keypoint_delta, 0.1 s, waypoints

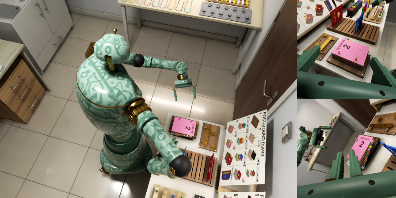R 134 1308 495, 55 27 79, 53 62 -58, 13. L 221 1321 795, 13 45 -89, -98 18 -5, 110. Base. Camera 1521, -1 86 51, 100 2 0

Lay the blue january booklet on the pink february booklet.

R529493426458540505471526507 L500501501501499498501499499 B500500500
